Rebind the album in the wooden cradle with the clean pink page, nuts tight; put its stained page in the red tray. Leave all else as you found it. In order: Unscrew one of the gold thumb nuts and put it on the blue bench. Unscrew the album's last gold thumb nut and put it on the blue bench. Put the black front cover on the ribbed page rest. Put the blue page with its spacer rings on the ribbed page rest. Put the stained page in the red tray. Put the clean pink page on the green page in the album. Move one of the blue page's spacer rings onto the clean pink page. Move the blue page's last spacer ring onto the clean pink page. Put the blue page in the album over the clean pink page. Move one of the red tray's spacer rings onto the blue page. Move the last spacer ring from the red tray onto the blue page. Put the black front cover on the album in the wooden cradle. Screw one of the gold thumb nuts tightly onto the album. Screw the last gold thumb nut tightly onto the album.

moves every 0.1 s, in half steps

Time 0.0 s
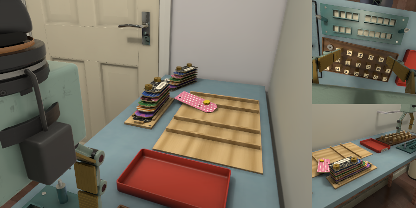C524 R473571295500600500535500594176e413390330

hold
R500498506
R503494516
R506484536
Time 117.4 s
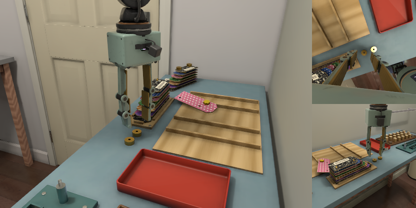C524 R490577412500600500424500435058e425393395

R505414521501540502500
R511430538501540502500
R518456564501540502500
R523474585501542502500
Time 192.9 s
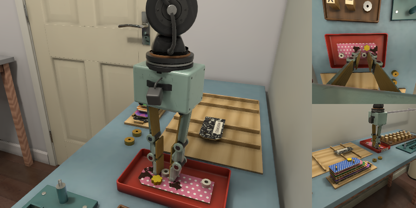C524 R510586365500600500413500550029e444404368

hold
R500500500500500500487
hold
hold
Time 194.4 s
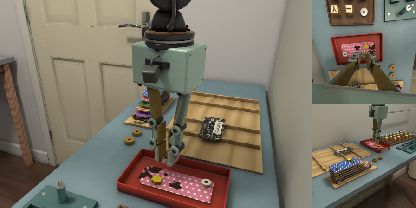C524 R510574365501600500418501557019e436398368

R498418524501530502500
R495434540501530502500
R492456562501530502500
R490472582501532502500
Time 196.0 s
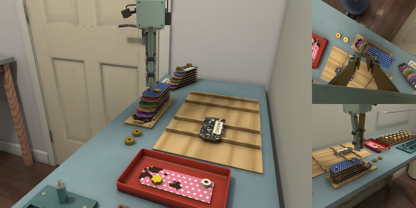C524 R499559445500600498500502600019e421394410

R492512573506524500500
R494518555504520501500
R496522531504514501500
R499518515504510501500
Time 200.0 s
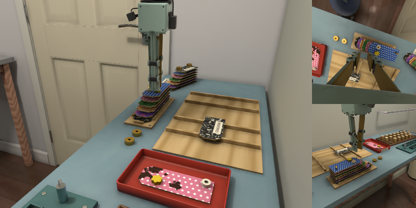C524 R504560437500600501517499598029e425395405

R542500377
R544502377
R542502377
R541500375
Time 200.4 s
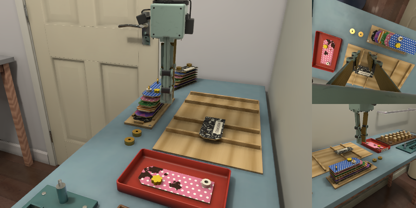C524 R513560412500600502517498598029e430395392

R543500375
R543500375
R544500377
R542502377
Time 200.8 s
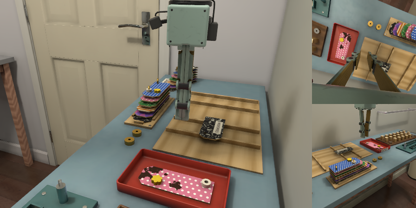C524 R522560387499600502517498598029e434397379

R541504382
R540508389
R533520406
R526538428
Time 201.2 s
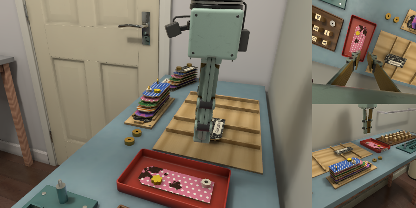C524 R530562364499600502517498598029e440401367

R519560451
R510572469
R505574485
R501564497
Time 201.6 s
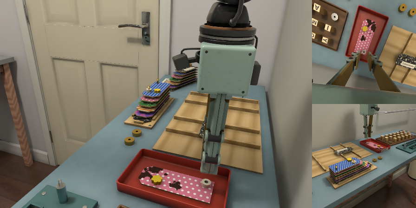C524 R533575357499600501517499598029e449409363

R500544500
R500528500
R500512500
hold
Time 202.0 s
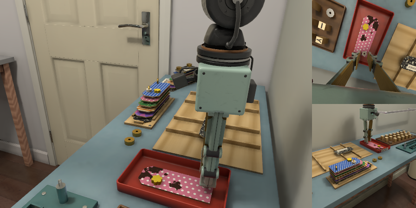C524 R533582356500600500517500598029e452412363

hold
hold
hold
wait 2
R499506503
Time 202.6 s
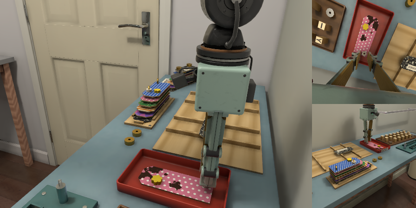C524 R533582357500600500517500598029e452411363

R499514503
R498518501
R500516500
R500512500
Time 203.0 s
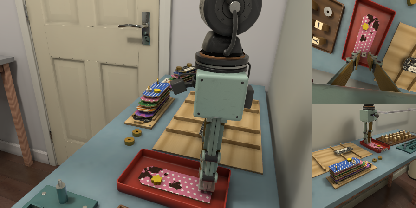C524 R532585357500600500517500598029e453413363

R500512500
R500508500
hold
hold
R500500500500500500487
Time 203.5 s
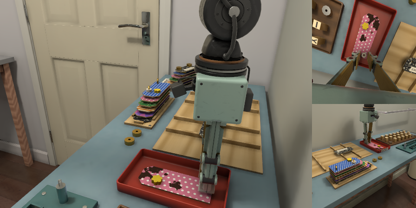C524 R532586357500600500517500598029e454414363

hold
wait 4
R500500500500500500496
hold
hold
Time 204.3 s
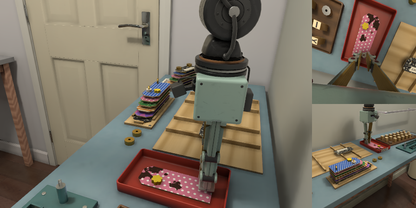C524 R532586357500600500517500598019e454414363

R500488500
R500474500
R500450500
R501432502
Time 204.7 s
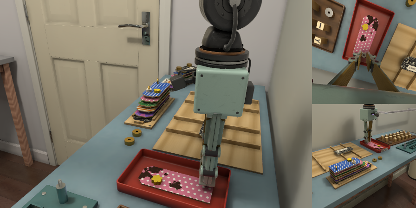C524 R533581357501600500517500598019e451411363

R498414507
R496410514
R493422530
R491440548
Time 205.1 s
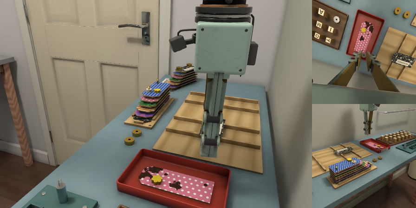C524 R532564360501600500517500599019e442402365

R485464573
R480480594
R476494612
R474498621
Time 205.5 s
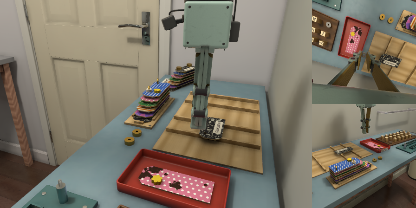C524 R528559378501600499517501598019e437399375

R473500624
R474500626
R474500626
R474500626
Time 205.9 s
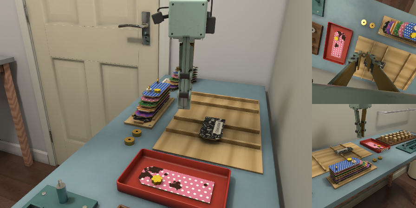C524 R522558403501600498517502598019e433397389

R474502626
R474502626
R474502626
R474500626
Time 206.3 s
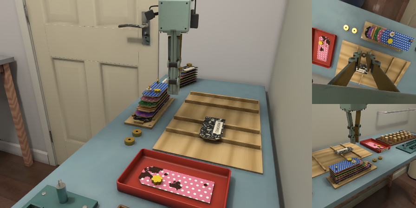C524 R516558429501600498517502598019e431398402

R474502626
R474502626
R473502624
R474500621
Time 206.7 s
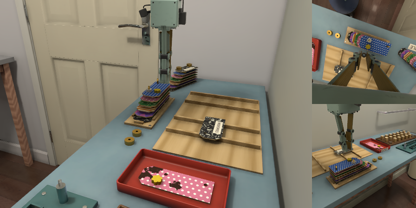C524 R511559455500600498517502598019e428400415

R477502612
R480508600
R483514580
R489518559
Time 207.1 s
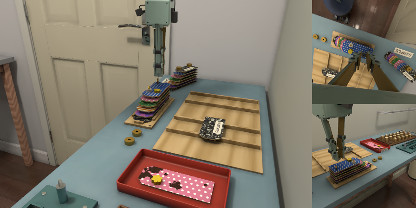C524 R506559473500600498517502598019e427403426

R495520534
R499518515
R499512504
hold
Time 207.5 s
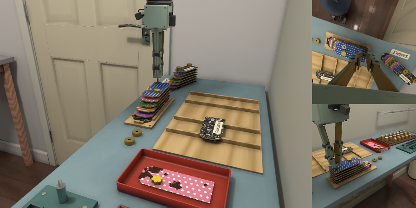C524 R505563480500600500517500598019e428405429

hold
hold
hold
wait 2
R500504500
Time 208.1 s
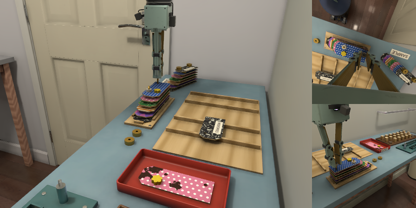C524 R505563480500600500517500598019e428405429

R502506499
R502510499
R500510500
R500510500
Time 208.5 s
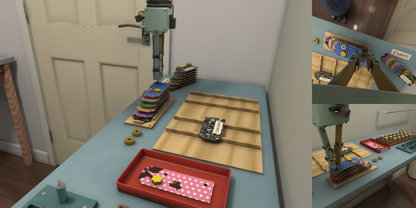C524 R505565480500600500517500598019e429406430

R500506500
R500504500
hold
hold
hold
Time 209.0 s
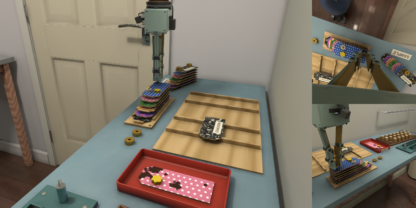C524 R505566480500600500517500598019e429406430

R500508500
R500518500
R500520500
R500516500500500500510
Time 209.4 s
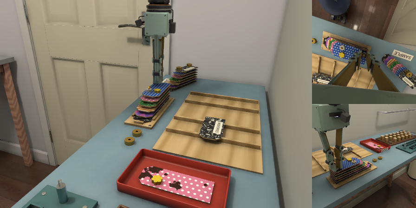C524 R505569480500600500517500598019e430408431

hold
R500504500
hold
hold
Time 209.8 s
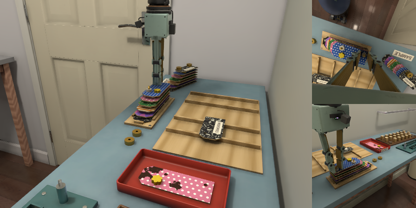C524 R505570480500600500517500598029e431408431

hold
hold
hold
R500488500
R500476500
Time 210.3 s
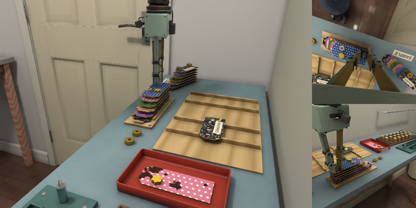C524 R505569480500600500517500598029e430408431

R500468500
R501468497500496500540
R510472486500488500540
R520476467500478500540
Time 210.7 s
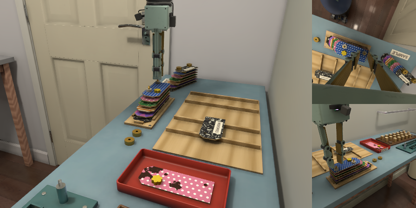C524 R506563479500600500514500599042e428405428

R539486442501466502533
R553492420501458502500
R564498404500454500500
R569500395500450500500
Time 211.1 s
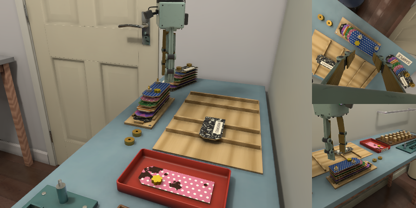C524 R514560467500600501490499599075e433405420

R572500390497448499500
R574500390497448499500
R570500391497448499500
R572502390499448498500
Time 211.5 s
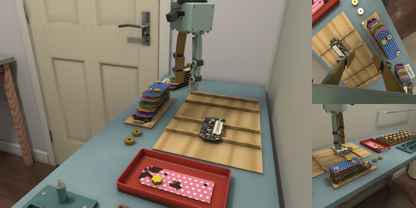C524 R531560442499600501450499587075e441407408

R569502395499450496500
R564502404497454497500
R553514420497456497500
R542532437497458497500
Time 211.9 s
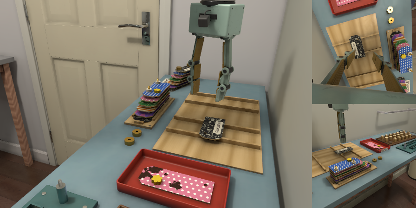C524 R543560424499600501427498568075e449411398

R528552459497460497500
R517564475497464497500
R507570491497468497500
R501560497499474496500
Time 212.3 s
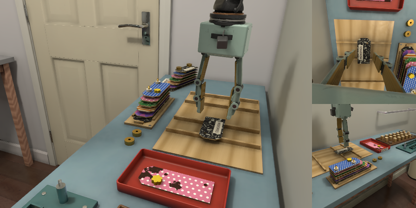C524 R548572416499600501411499545075e456418396

R499542503499482498500
R500526500499490498500
R500512500
hold
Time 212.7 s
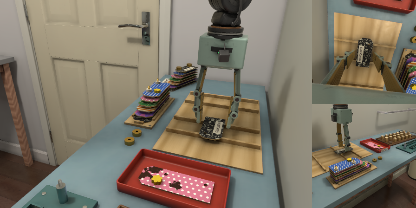C524 R548580415500600500406500534075e459421396

hold
hold
hold
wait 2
R500506500
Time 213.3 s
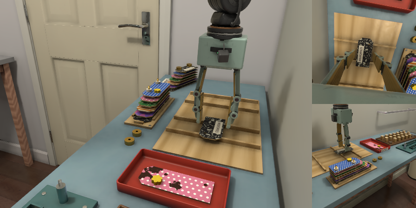C524 R548580416500600500406500534075e458421396

R499514503
R499518503500498500500
R500516500
R499512498
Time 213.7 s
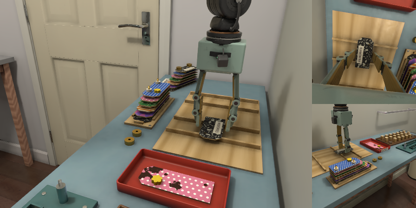C524 R548583416500600500406500534075e460422397

R500510500
hold
hold
R500500500500500500487
hold
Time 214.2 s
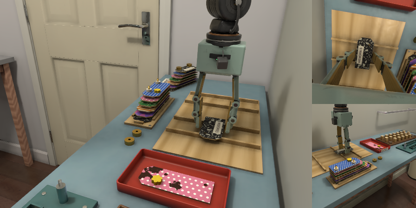C524 R548584416500600500406500534074e460423397

hold
hold
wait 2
R500490500
R500478500
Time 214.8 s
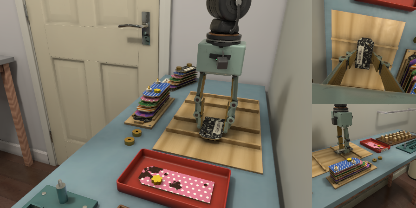C524 R548584416500600500406500534064e460422397

R500462500
R500450500
R500434500
R499422503
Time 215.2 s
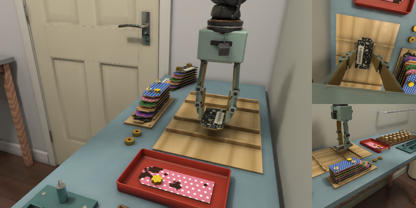C524 R548574416501600500406500534064e456417396

R491426510
R483440519
R473456533
R463470545
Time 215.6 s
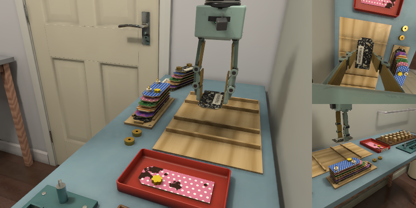C524 R546561418501600500406501534064e448411397

R450484562
R437496575
R430500584
R428500586
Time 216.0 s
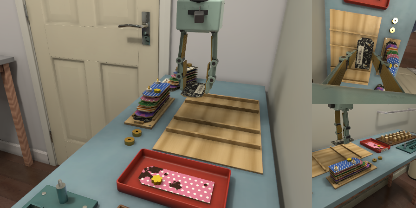C524 R533559434501600500406501534064e440406404

R428500586
R428500586
R430500586
R432500583
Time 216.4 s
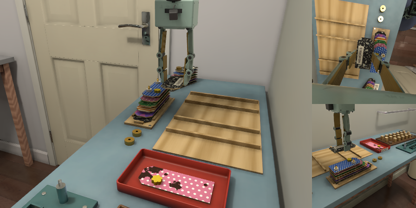C524 R520559449501600499406501534064e432402413

R438502572
R448508563
R461518547
R473524533
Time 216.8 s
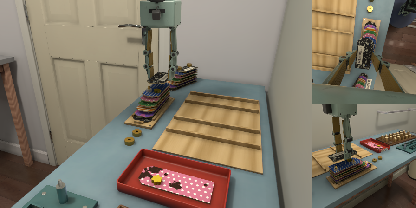C524 R507560465501600499406501534064e426401420

R486524515
R494518508
R499510503
hold
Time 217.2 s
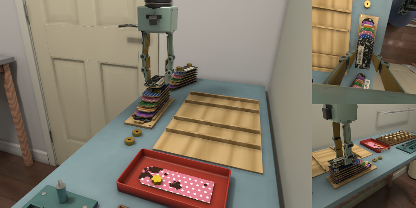C524 R505564467500600500406500534064e427402422

hold
hold
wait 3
R500502500
R500506500
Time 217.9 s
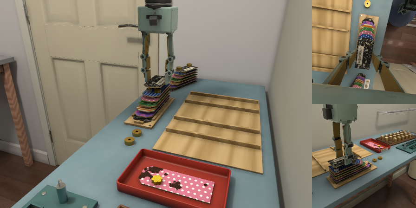C524 R505564467500600500406500534064e428402422

R500510500
R500510500
R500508500
R500506500
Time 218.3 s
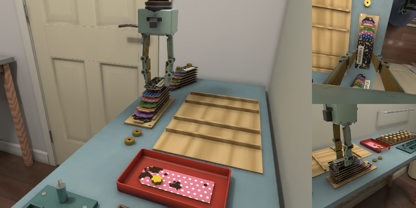C524 R505566467500600500406500534064e429403423

R500504500
hold
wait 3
R500504500
R500506500
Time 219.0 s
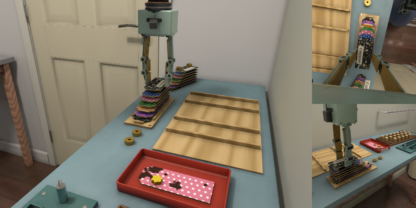C524 R505567467500600500406500534064e429403423

R500508500
R500506500500500500514
hold
hold
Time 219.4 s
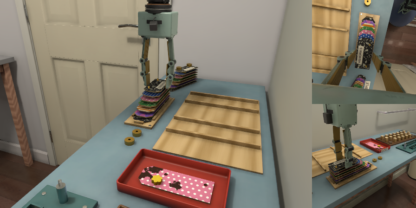C524 R505568467500600500406500534072e429404423

hold
hold
hold
R500490500
R500480500
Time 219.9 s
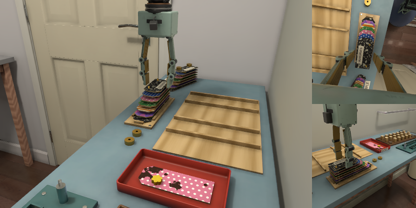C524 R505567467500600500406500534078e429403423

R498474501
R499476496500496500460
R495478480500486500460
R487480458500476500460
